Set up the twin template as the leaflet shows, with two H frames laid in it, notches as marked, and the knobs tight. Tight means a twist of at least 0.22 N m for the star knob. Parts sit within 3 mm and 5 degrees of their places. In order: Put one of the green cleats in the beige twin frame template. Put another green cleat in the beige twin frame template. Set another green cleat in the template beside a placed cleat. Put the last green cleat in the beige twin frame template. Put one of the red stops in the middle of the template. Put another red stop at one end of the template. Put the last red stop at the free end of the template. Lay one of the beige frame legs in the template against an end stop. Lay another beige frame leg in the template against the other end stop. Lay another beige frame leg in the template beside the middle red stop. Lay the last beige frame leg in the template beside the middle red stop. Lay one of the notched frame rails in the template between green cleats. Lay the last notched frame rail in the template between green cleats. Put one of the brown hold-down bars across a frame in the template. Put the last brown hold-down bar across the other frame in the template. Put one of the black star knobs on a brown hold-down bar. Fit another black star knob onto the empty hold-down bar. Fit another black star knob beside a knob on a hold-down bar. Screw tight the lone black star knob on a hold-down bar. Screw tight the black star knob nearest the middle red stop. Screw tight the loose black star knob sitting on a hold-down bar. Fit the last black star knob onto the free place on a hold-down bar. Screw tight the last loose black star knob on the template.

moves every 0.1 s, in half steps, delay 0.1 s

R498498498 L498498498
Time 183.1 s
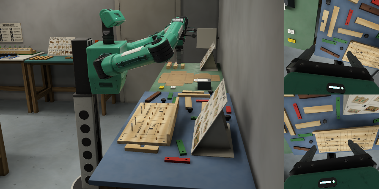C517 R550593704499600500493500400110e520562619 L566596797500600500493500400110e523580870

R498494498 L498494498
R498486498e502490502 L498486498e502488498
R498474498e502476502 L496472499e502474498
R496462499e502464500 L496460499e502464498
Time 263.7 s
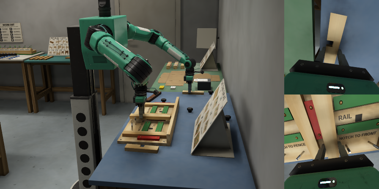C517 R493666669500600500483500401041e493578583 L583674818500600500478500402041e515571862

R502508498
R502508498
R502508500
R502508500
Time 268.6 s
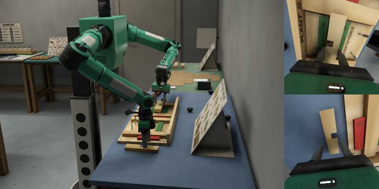C517 R500669584500600501522499597058e429557561 L521663715490599502402490517041e549586801

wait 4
R499498504 L499498506
R499498506
hold
L500500502
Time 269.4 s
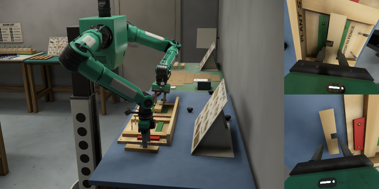C517 R500669584500600501522499597058e429557561 L521663715490599502402490517041e549586802

hold
hold
R498500502 L498502502
R498502502 L499506504
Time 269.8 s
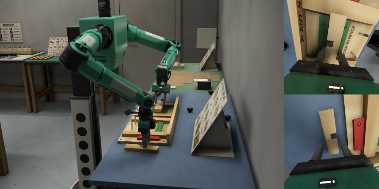C517 R500669584500600501522499597058e429557561 L522663715490599502402490517041e549586802

R499504504 L499508504
R499504504 L501508504500502500500
R496506503500502500500 L500510502
R496506503 L498510502
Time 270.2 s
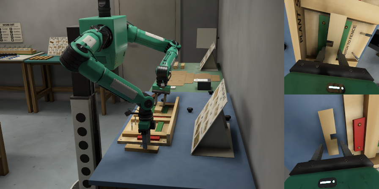C517 R500670585500600501522499597058e430557561 L522665715490599502402490518041e548587802

R498506502e512500498 L498510502
R498504502 L500508502
R500502502 L500508502
R497506505 L498508502497500496500
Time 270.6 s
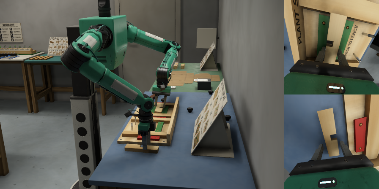C517 R500671584500600501523499597058e431557561 L522668715490599502402490518041e548588802

R499506504 L498508502497500492500
R498504502 L496508503498500488500
R498502502 L496506503498500488500
R498502502 L498504502497500492500
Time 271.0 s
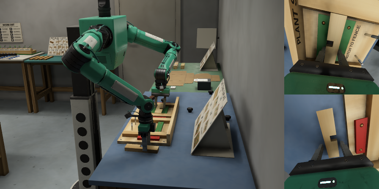C517 R500673585500600501523499597058e432558561 L522670716496600501402496518041e547589802

L498502502497500496500
L498500502500500498500
hold
R498498500500500500470 L498500502500500500514
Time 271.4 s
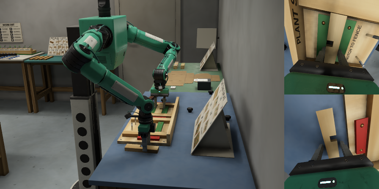C517 R500673585500600501523499597058e432558561 L522670716499600500402499518041e547590802

L498500502500500500511
hold
L498500502
hold
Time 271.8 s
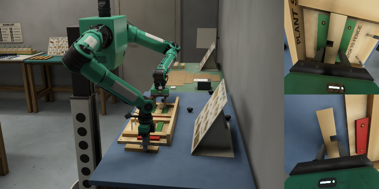C517 R500674585500600501523499597041e432558561 L522670716499600500402499518052e547590802

hold
R498488502 L498494502
R499476504 L498490502
R502460512498494500500 L497482506
R504448526498482502500 L496476517
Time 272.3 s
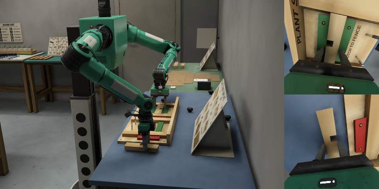C517 R500671585500600501523499597041e431557561 L522669716499600500402499518052e547590802

R507444551500462502500 L495476547500504500500
R509450578503444504500 L489480580500508500496
R514466599503430504500 L485488609500510500500e482466600
R515484607503424506500 L484496628500510500500e470460615
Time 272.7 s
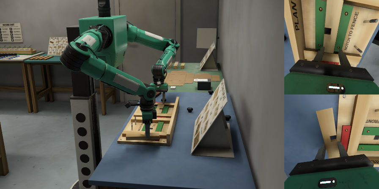C517 R502660597498600501491499600041e431556561 L520665727499600500402499521048e546586811

R516496611503420506500 L482498634500510500500
R516500611505420505500e588530508 L480500634500512500500
R514500611505420505500e595530513 L480500634500512498500
R516498611506418503500e600530520 L481500636500512498500
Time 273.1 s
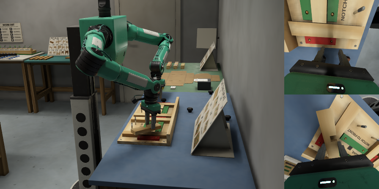C517 R505660620494600501438495578041e445562561 L517665755499600500404499529048e537578837

R513502609506420503500e601534528 L480504634500512500500
R512506603506426503500e599532532 L480512632502510500500
R510508583506440503500e583526533 L483518622502510500500
R508508557505456503500 L486518605500510500500e391474572
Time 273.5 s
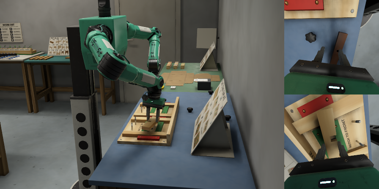C517 R508661642491600501406491532041e466569567 L513666783500600500407500537048e516568862

R502508532504476501500 L490514572
R500504512502492500500 L492508542502502500500
L498502514
R500500498
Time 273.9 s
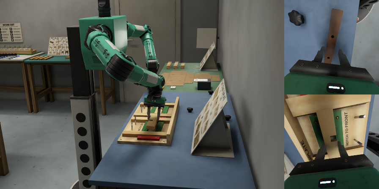C517 R509662648490599502402489517041e474572570 L511669797500600500409500541048e500563873

R500500500500500500500 L500498498500500500500
R498498500 L498498500
hold
hold
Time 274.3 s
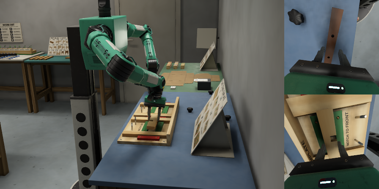C517 R509662647489599502402489517041e475572571 L512669797500600500409500541048e499563874

hold
R498500498 L497500496
R497500496
hold
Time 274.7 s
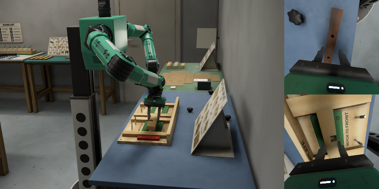C517 R509662647489599502402489517041e475572570 L512669797500600500409500541048e499563873

hold
hold
R498500500 L500500498
R496504503 L502504498
R496508503 L502506500
